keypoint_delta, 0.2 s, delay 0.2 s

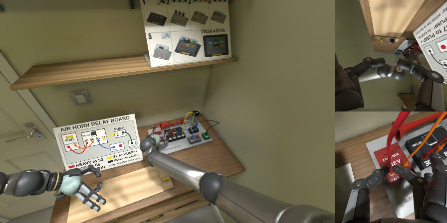R -79 717 583, 8 66 75, 100 -4 -7, 4, tips 0 -12 144, 23 78 145, 0 10 146, -23 78 145. L -285 603 261, 67 66 33, -43 -1 90, 21, tips 0 21 129, 23 -103 129, 0 -18 130, -23 -102 129. Base. Camera 791, 0 64 77, 100 0 0

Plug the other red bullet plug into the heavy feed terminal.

R501507499504501499495501500t500518491m500471483r500500500 L500500500498500504502500496t500500500i500501501m500500500r500499500 B500500500
